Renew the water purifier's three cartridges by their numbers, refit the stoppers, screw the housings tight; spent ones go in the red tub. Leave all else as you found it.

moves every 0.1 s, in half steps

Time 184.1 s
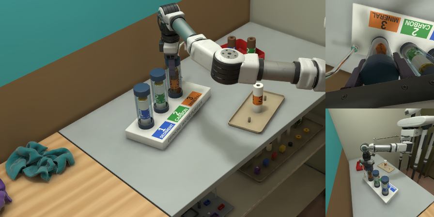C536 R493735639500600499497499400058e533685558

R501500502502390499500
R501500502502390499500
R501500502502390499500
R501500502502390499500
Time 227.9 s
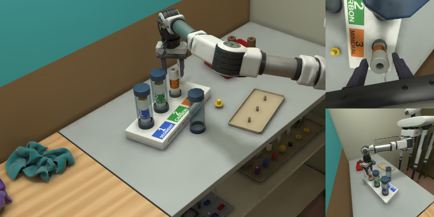C536 R493740639500600500402500522053e535678558

hold
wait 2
R500484500
R503464501500502500500
R506438499500504500500
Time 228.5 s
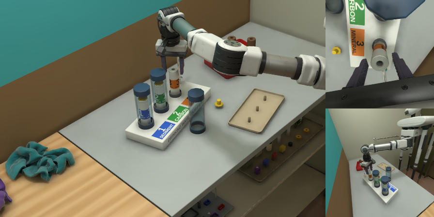C536 R493736639500600500403500523054e535676558

R514424497500506500500
R531438491500508500500e507472483
R551470485500508500500
R566512480500508500500
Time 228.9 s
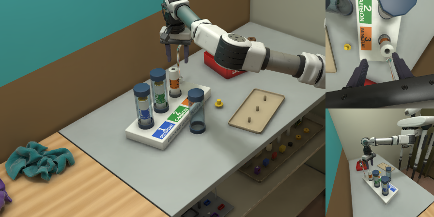C536 R499725637500600500404500528054e537670554

R579542478499508498500
R585560477499508498500
R585566477500508500500
R585566477500506500500
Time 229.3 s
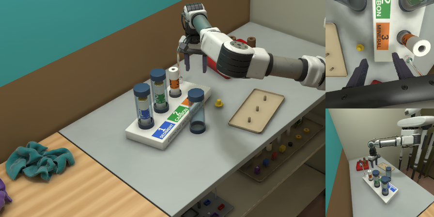C536 R516735632499600500406500533054e537671544

R583566478499506498500
R575570480499506498500
R563572483500506500500e495530482
R540560491500506500500
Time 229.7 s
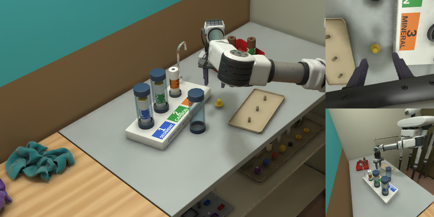C536 R532750627499600500407500537054e537675538

R516542496
R504522498
hold
hold
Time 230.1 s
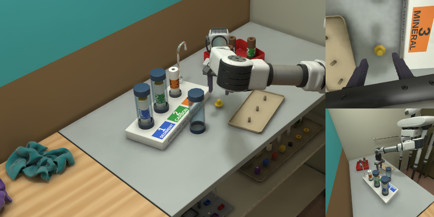C536 R535756626500600500408500539054e536678538

hold
hold
R500510500500500500488
R500524500
R501544502
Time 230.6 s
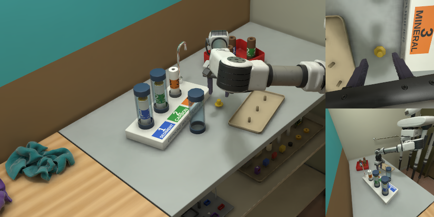C536 R535759626500600500408500539047e536679538

R499554503
R498548501
R500532500
R502516499
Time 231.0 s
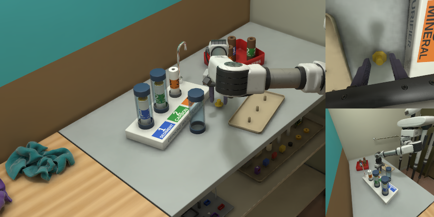C536 R535768627500600500408500539042e534684540

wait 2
R500500500
R500500500500500500460
R500500500500500500460
R500500500500500500460
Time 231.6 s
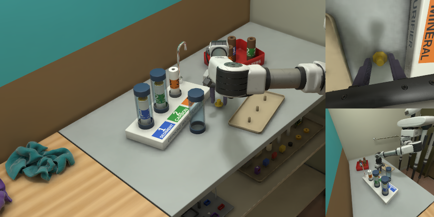C536 R535768627500600500408500539030e534684540

R500500500500500500463
hold
hold
R500498500
R498486501
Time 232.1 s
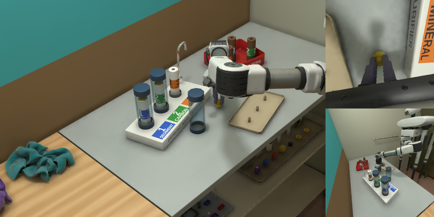C536 R535768627500600500408500539014e534684540

R498468501
R490442503
R480420506
R463412510
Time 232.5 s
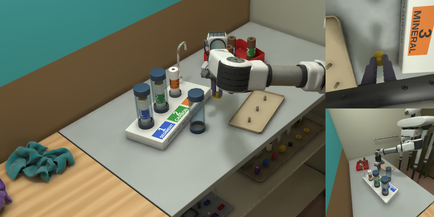C536 R532757627500600500408500539014e536679539

R447416516
R436422519
R429428519
R427428519
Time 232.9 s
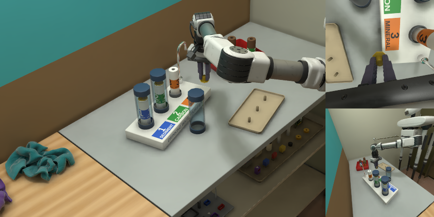C536 R519740631500600500408500539014e537673543

R428430521
R428428521500500500500
R429430519
R432440517
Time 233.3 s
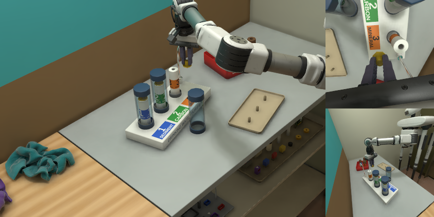C536 R504725636501600500408501539014e537669552

R438456516
R451490514
R467520510
R482536505
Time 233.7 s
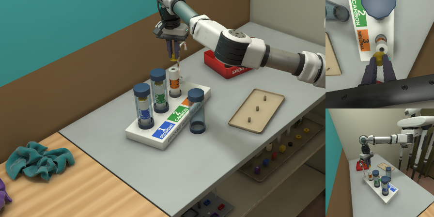C536 R494721639500600499408501539014e537670560

R492534502
R497522499
R500508500
hold
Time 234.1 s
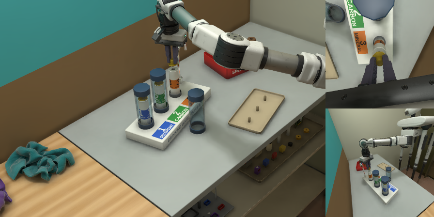C536 R493726639500600500408500539014e536672560

hold
R500508500
R502518499
R502526499
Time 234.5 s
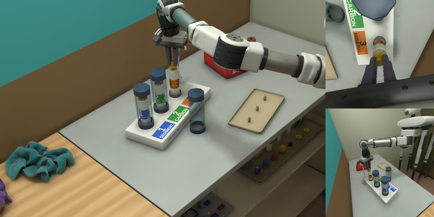C536 R493729639500600499408500539014e536673560

R500528500
R498526501
R500522500
R500522500
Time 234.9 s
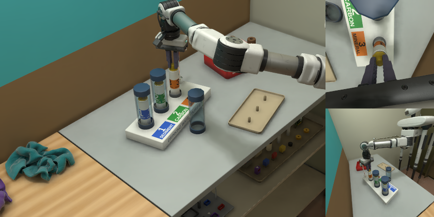C536 R493732639500600500408500539014e535675559

hold
hold
R498514501
R497508499
R499504498
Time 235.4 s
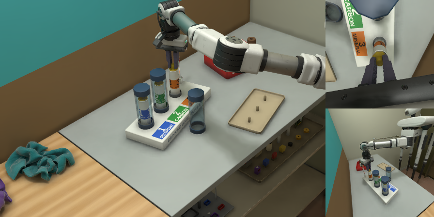C536 R493732639500600500408500539014e536675559

R500500500
R500498500
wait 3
R500500500500500500532
hold
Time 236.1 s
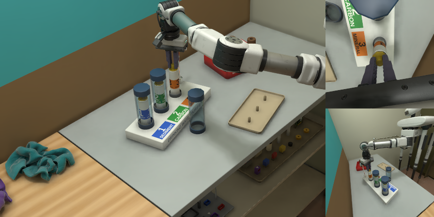C536 R493732639500600500408500539014e536674559

hold
hold
hold
hold
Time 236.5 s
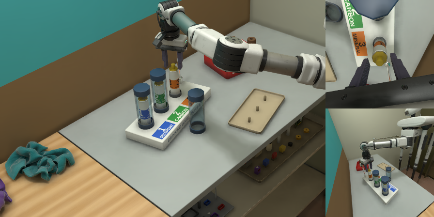C536 R493732639500600500408500539046e536674559

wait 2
R499488498500500500532
R500470496
R506446486502498499500
R515434472502496499500e507472470
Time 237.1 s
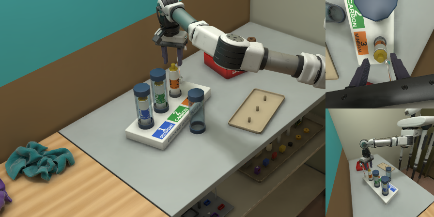C536 R493726638500600500408500538049e536672558

R523444448500494500500
R531470428500494500500
R537494414500496500500
R538512408500496500500
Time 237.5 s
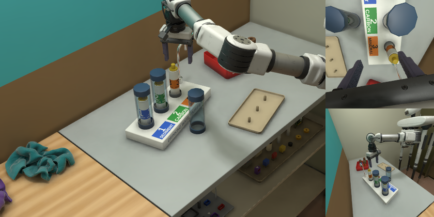C536 R499718624500600500406500535078e539666542

R539520406
R540524407499496498500
R538522411499496498500
R536520416499496498500
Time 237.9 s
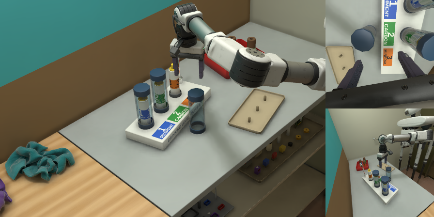C536 R507722604500600500405500532078e545665521

R526516437
R518512460e517508462
R509506482e507508483
Re502504495
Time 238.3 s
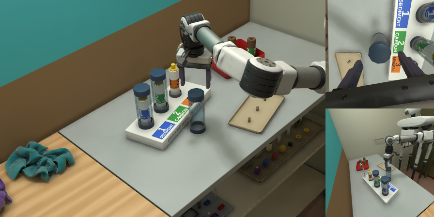C536 R511725594500600500405500531078e549666512

hold
hold
R500512500
R500524500
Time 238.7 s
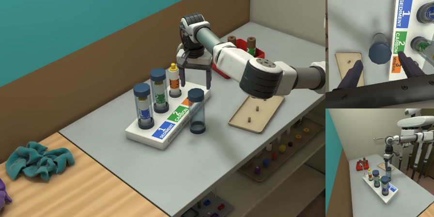C536 R511727594501600500405500531078e549667512

R498544501
R498560501
R498568501
R498566501
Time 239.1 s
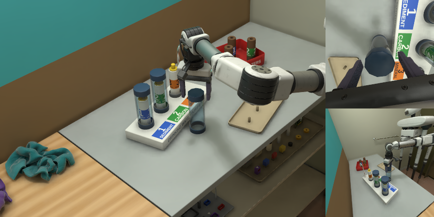C536 R511739594501600500405501531078e547672512

R500550500
R500534500
R499516498
hold
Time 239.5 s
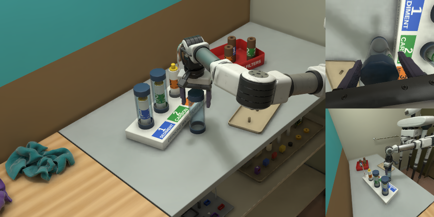C536 R511745594501600500405501531078e546675512

hold
R500500500500498500460
R500500500500498500460
R500500500500500500460
hold
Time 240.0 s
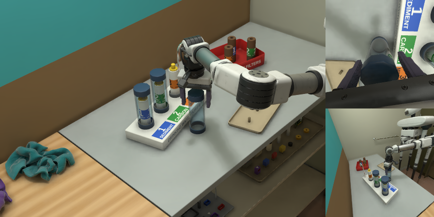C536 R511745594501600500405501530078e546675512

hold
R500500500500500500460
R500500500500500500490
R500500500500500500490
R500498500500500500490
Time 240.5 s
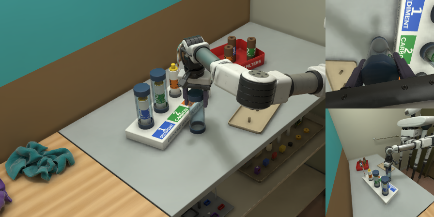C536 R511745594500600500405500531058e546675512

R500484500498498501500
R500464500498494501500
R501434502500490500500
R502410499500488500500e513462500
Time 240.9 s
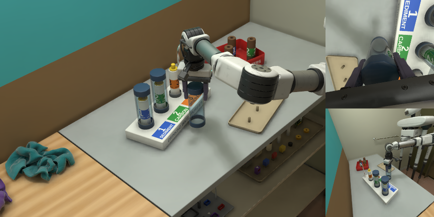C536 R511735595500600500403500526058e547671512

R500394500500486500500
R501392502500484500500
R498392510500482500500e507468514
R494396519500482500500e494484523
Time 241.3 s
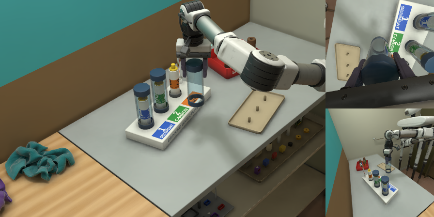C536 R511715595500600500401500515058e550662514

R484410540502482499500e484480548
R473426561500480500500e481470573
R466452583500480500500
R461474594500482500500
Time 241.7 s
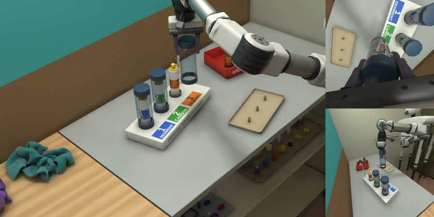C536 R505699610501600500400501500058e546658528

R458488598500484500500
R456492599501484502500
R458494598501484502500
R462494592501486502500
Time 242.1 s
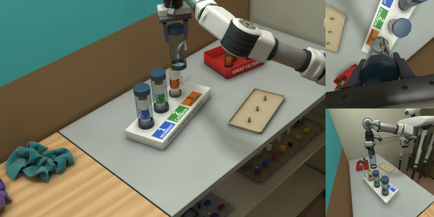C536 R497697628501600500401501489058e542658552

R470496569501490502500
R480498544501492502500
R488500520
hold
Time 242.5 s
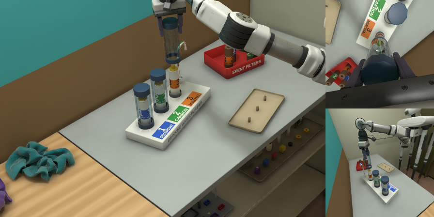C536 R493696639500600500401500483058e542659565

hold
hold
R500516500
R500536500
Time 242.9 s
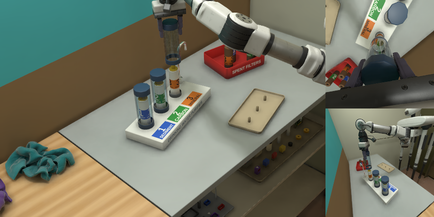C536 R493699639500600500401500483058e541660565

R497564499
R497584499
R499598498
R499598498
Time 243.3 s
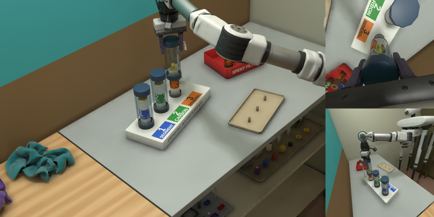C536 R493717638500600500401500483058e538666561

R500586500
R500570500
R500548500
R500532500
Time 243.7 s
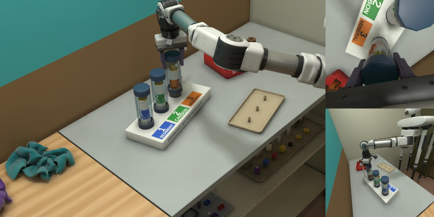C536 R493730639500600500401500484058e536673559

R500522500
R500518500
R500510500
hold
hold
